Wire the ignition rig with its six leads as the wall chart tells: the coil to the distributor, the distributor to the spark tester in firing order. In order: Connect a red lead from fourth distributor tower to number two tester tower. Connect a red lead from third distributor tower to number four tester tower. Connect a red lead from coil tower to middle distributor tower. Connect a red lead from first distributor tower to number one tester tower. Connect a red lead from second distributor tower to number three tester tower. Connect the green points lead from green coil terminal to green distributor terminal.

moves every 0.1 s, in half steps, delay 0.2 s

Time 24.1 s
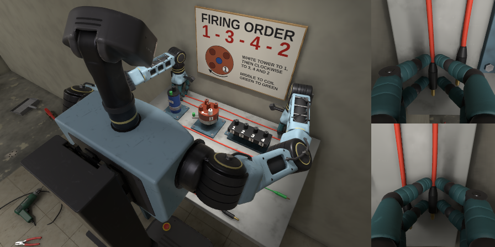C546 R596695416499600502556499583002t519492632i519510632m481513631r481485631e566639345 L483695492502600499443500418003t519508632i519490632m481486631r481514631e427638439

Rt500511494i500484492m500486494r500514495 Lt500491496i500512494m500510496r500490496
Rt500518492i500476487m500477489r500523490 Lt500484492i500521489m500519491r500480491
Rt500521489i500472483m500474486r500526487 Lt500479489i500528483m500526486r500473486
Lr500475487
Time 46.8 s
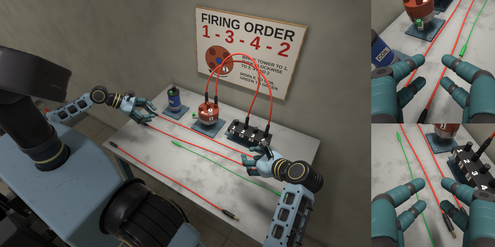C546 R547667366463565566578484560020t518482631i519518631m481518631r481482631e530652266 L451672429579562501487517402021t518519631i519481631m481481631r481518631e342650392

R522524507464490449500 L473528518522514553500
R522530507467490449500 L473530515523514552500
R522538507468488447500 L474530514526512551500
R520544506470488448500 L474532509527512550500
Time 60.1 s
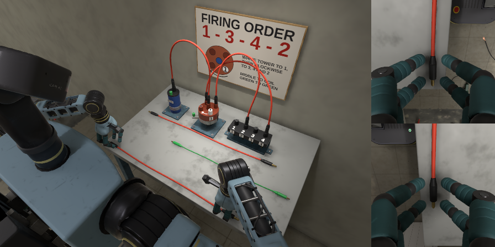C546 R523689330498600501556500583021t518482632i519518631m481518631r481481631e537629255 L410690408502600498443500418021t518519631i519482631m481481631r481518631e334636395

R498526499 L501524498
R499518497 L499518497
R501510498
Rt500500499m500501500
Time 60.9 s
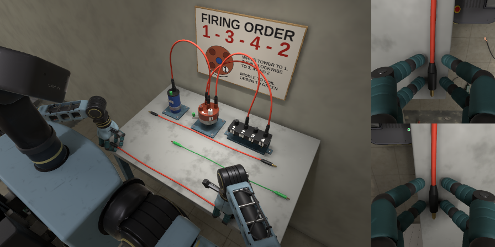C546 R523695330498600501557500582021t518482631i519519631m481518631r481481631e536632255 L410695408502600499443500418021t518519631i519482631m481481631r481517631e334638394

L498506499
R498506499t500504500i500494500m500496500 Lt500495500i500505500
R500506500t500504500i500494500m500495500r500505500 Lt500495500i500505500m500505500r500496500
Rt500504500i500494500r500505500 Lt500495500i500504500m500505500r500496500
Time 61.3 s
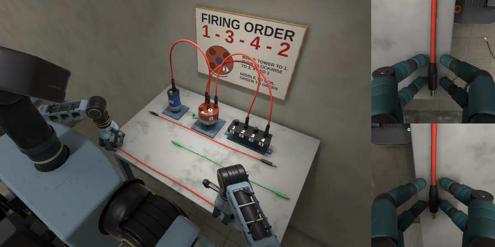C546 R523695330498600501557500582014t518484631i519515631m481516631r481482631e536632255 L410695408502600499443500418014t518515631i519485631m481482631r481516631e334638394

Rt500504500i500494500m500495500r500505500 Lt500495500i500505500m500505500r500496500
Rt500504500i500494500m500495500r500506500 Lt500495500i500505500m500505500r500496500
Rt500499500i500499499m500495500 Lt500495500i500505500m500506500r500496500
Rt500503499i500493497m500495498r500506498 Lt500494499i500506499r500501500
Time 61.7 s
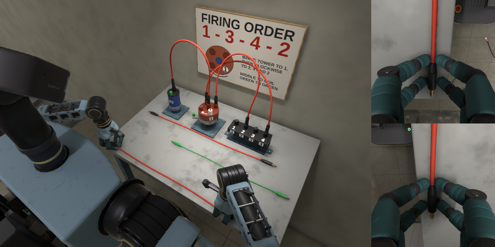C546 R523695330498600501557501582004t518489631i519509632m481512631r481484632e536632255 L411695408502600499443501418004t518510631i519490631m481483631r481512631e334638394

Rt500511495i500483492m500486493r500517493 Lt500493499i500501499m500501499r500501500
Rt500517492i500475486m500477487r500525487 Lt500494497i500507497m500507497r500495498
Rt500518491i500473484m500476486r500528486 Lt500488494i500517492m500517493r500484494
Rr500527487 Lt500483491i500527486m500525489r500476488
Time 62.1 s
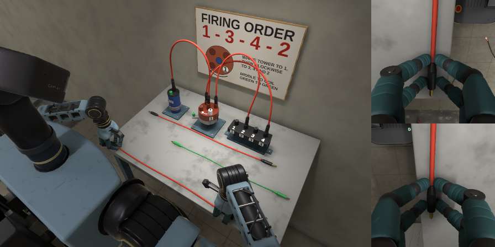C546 R523695330498600501557501582002t518489631i519508631m481509631r481485631e536632255 L410695408502600499443501418002t518507632i519489632m481484632r481512631e334638394

Lt500481490i500529484m500526487r500474486
hold
hold
R500498500 L498498499
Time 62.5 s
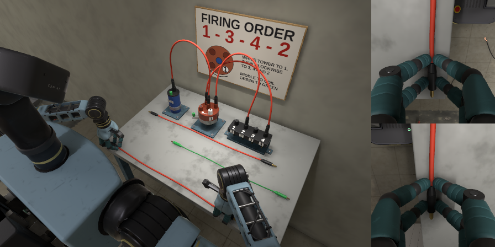C546 R523695330498600501557500582002t518489631i519507631m481509630r481485631e536632255 L410695408502600499443500418001t519507632i519490632m481487631r481510631e334638394

R499488497502502501500 L498488499498500499500
R501468498506506509500e509450487 L500468500492494490500
R502448504514512519500e508426477 L503448502487488479500
R504434512523518527500e486466464 L509434504482482469500
R507430519526522532500e463528458 L520430506481476463500
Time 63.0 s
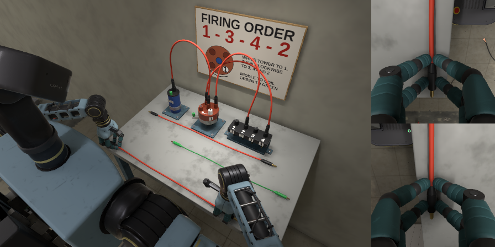C546 R523693330496600502558500581002t518489631i519507631m481509630r481486631e537629254 L411693408504600497444500417001t519507632i519490632m481487631r481510631e333636394

R514426526533530537500e446570459 L536426515479470457500
R519424540541536540500e447576471 L553424521477462448500
R522424561549542542500e456568487 L573424528478458439500e503562463
R526428580552544540500 L594428532480456436500e515558478
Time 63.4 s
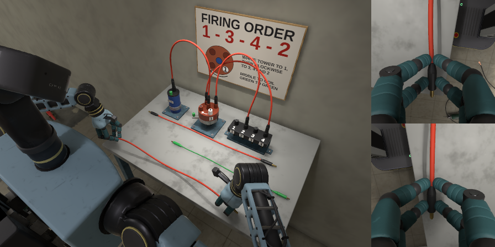C546 R524681334479596519569500573002t518489631i519507631m481509630r481486631e532629247 L414681409526596488456501410001t518507632i519490632m481487631r481510631e328628391

R527440593545546530500 L609436535484458438500e524546500
R525456599529550517500 L620446537489460444500e536544517
R523468605519552508500 L625456534496460456500t500482490e548542532
R520472610517552504500e548474550 L631460524501458467500e571554541
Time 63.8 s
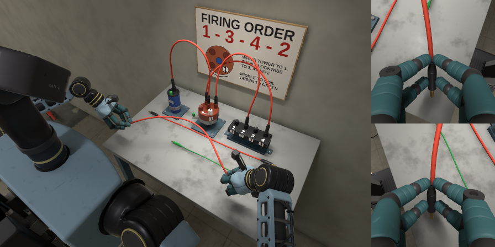C546 R528667348468579552585500552002t518489631i519507631m481509630r481486631e527639247 L431667414562578488481500402001t518507632i519490632m481487631r481510631e330638387

R519472614522550503500e540496559 L635460514502458475500e599572543
R518474616528548505500e521536569 L639460505503456481500e628584539
R514474615535544502500 L643460500504456483500
R512478614539542500500 L643462495506456485500
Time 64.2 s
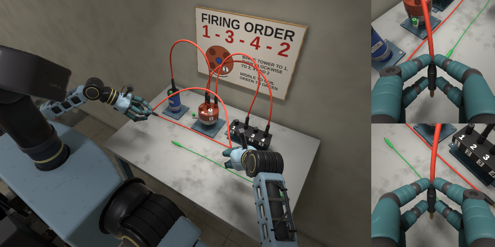C546 R534662371486570570598500519001t518489631i519507631m481509630r481486631e536637258 L457659421578562508510500400000t518507632i519490632m481487631r481510631e348651396

R509482608543538498500 L644464494507458483500
R508486602544536496500 L643466493508460481500
R508490592545536494500 L643470493512462475500
R507494582547534491500 L640474493518464466500e636524457
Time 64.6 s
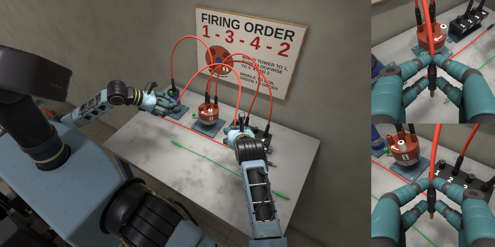C546 R537658391505553585600499494001t518489631i519507631m481509630r481486631e532652273 L483653422578554530536500407000t518507632i519491632m481487631r481511631e378662398

R507500572547534488500 L622482498525470459500e595524448
R507504565546532485500 L595492502532480452500e555526443
R505508557543530483500 L563502504535490449500e519530440
R502510547541526482500 L535508505534498450500e499532441
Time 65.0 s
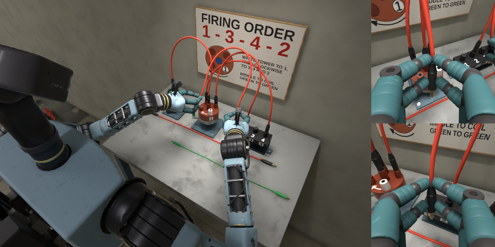C546 R541657406526527593596499473001t518489631i519507631m481509630r481486631e516668284 L507650423579534551555500416000t518507632i519491632m481487631r481511631e397667390

R501512534533522484500 L517512504530504460500
R500510524526518486500 L508510503524506468500
R497506515517512490500 L503508499516506480500
R494502508
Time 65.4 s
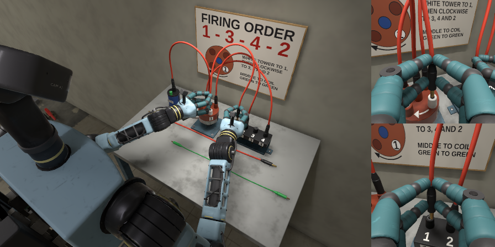C546 R543659414541503591591498459001t518489631i519506631m481509630r481486631e496676293 L514650425583502556556500417000t518507631i519491632m481487631r481511631e396672380

hold
hold
L499498497501500498500
hold
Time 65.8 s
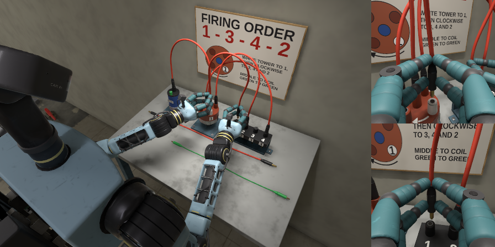C546 R543660415545497589589498455001t518489631i519506631m481509630r481486631e491677296 L514651425584493554554501416000t518507631i519491632m481487631r481511631e396673378

hold
hold
hold
hold
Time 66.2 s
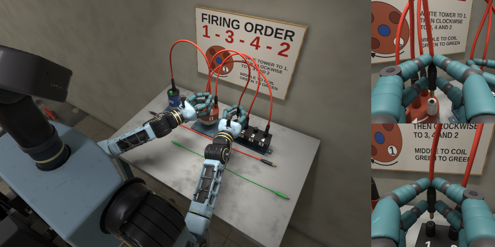C546 R543660415545497589589498455001t518489631i519506631m481509630r481486631e491677296 L514651425584493554555500416000t518507631i519491632m481487631r481511631e396673377

L498496499
hold
R497498498
hold
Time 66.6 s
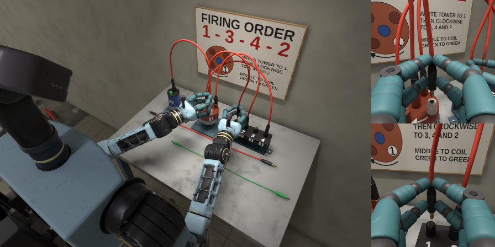C546 R543660415545496589589498455001t518489631i519506631m481509630r481486631e491677296 L514651425584493554555501416000t518506631i519491632m481487631r481511631e396673377

hold
hold
R497506501 L500506500
R497514501 L499514502
R497518501 L499520502
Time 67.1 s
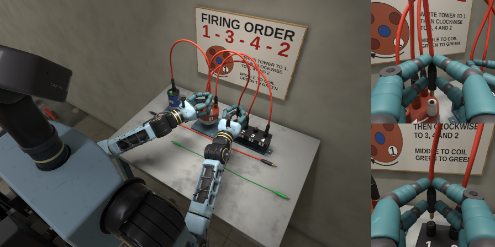C546 R543660415545496589589498455001t518489631i519507631m481509630r481486631e491677296 L514651425584493554554501416000t518506631i519491632m481487631r481511631e396673377

R498520499 L498522499
R500526500 L498526499499500502500
R500532500499500502500 L498532499
R499534502495500504500 L500534500497500505500
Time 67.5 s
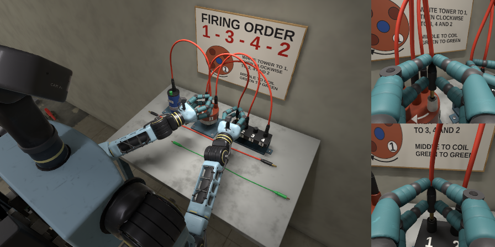C546 R542664416545496589589498455001t518489631i519507631m481509630r481486631e489677296 L515655425584493554554501416000t518506631i519491632m481487631r481511631e396674374

R501538503491500506500 L502538501494500508500
R502530504 L503530502
L502526504
hold
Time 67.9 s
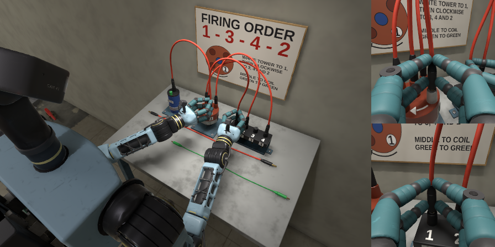C546 R542667416545499589589498455001t518489631i519507631m481509630r481486631e489677297 L515659425584495554554501416000t518506631i519491632m481487631r481510631e397674373

hold
R500504500500500500500 L501504503500500500500
R498494499504500498500 L499494502502500497500e496502495
R498490499 L497492501e497502493
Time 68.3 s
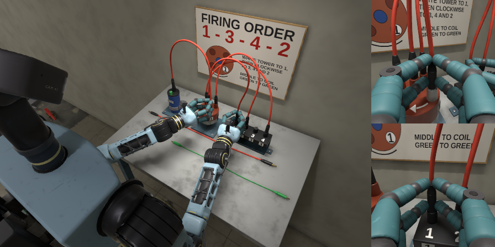C546 R542667416545499589589498455001t518489631i519507631m481509630r481486631e489677297 L515659425584495554554501416000t518506631i519490632m481487631r481510631e397674373

L497492501502498497500e499500497
R498492499501500498500 Le502498501
hold
hold
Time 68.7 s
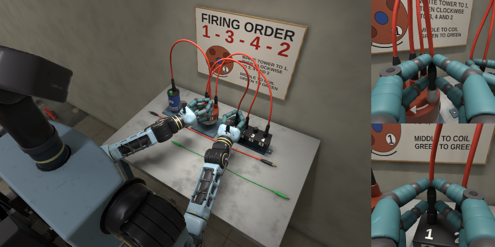C546 R543667416545497589589498455001t518489631i519507631m481509630r481486631e488677296 L515659425584494554555501416000t518506631i519490632m481487631r481510631e396675372

hold
R496496499i500475485m500477487r500525487 L496496499
R494498498500500500500t500512494i500483490m500483491r500519491 L494498501500500500500t500489493i500520489m500518491r500482491
R492494494496498502500t500501498i500498497m500497498r500507497 L489494498498498506500t500501498i500505496m500505497r500496497
R490492486488494504500t500494500i500509500m500507501r500497500 L483492493494496513500t500510500i500493499m500496500r500506500
R489484471474486506500t500493501i500511500m500508501r500496500e604482442 L467486488488494525500t500511500i500491500m500495501r500507500
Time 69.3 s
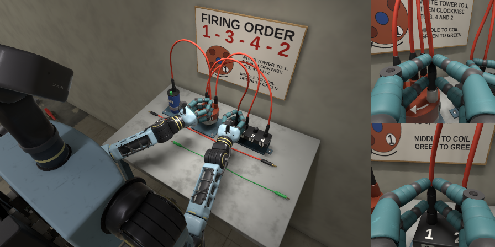C546 R542667416545498589589498455002t518489631i519507631m481510630r481486631e488677296 L514659425584494555555500416000t518507631i519490632m481487630r481511631e395674374

R483482454461476508500t500493501i500511500m500508500r500495500 L455484481483496539500t500510501m500493502
R483486447451470508500i500506500m500504500r500497500 L446490483478500550500t500504500m500496501
R486492445447468507500t500499500i500502500r500499500 L442498490476504556500i500499500m500499500r500501500
R491496446446466505500 L435504500478510558500t500499500
